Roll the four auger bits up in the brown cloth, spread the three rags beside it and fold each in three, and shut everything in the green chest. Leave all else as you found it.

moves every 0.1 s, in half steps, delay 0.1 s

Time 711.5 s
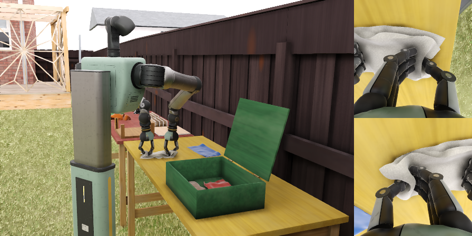C511 R493659774489599500401489492002t500483646i523501647m500503647r477499647e528542720 L461658771512599502401512491009t500525645i523499647m500499647r477500647e398543797

Rt500511496i500494498m500492497r500495498 Lt500494500
Ri500495497r500496498 L502502499499500498500t500493499
R499504496m500493497
R499506496 L499504498t500493499
L499504498
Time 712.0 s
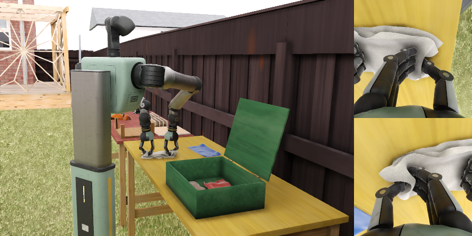C511 R493659774488599500401488492001t500484645i523498646m500503647r477498646e528543720 L462658771512599501401512491005t500521645i523499647m500499647r477500647e398543797

Lt500494500
hold
Lt500498499i500501499
Lt500495498i500503498m500504498r500502499
Lt500492497i500504498m500505498r500504498
Lt500489496i500505497m500506497r500505497
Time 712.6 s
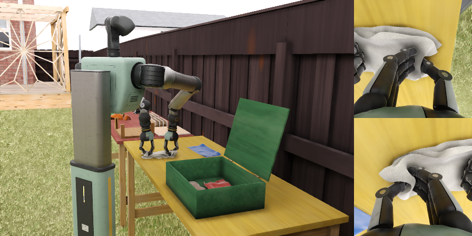C511 R493659774488599500401488492001t500484645i523498646m500503647r477498646e528543720 L462658771512599501401512491003t500519645i523500647m500499647r477500647e398543797

L499502498r500504498
R499504496 Li500504498
L498500499
R499502496 L498498499
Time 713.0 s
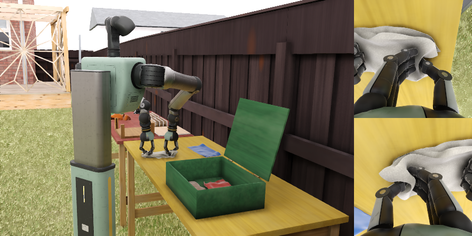C511 R493659774488599500401488492001t500484645i523499646m500503647r477498646e528543720 L462658771512599501401513491002t500518645i523501646m500499647r477502646e398544797

R499498496 L498494499
R501494496 L498490499
R501488496 L499486498
R501484498 L499482498
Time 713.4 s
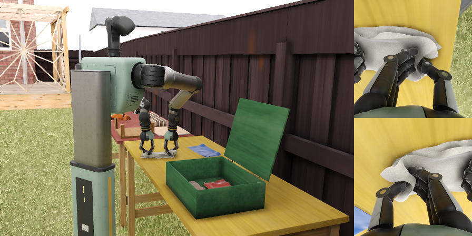C511 R493658774488599499401488491000t500486645i523497645m500503648r477497645e529542720 L462657771513599501401513491001t500517645i523502646m500498647r477502646e398543798

R499480498 L498480499
R499476498 L498478499
R499476498 L499476498
R499476498 L499476498
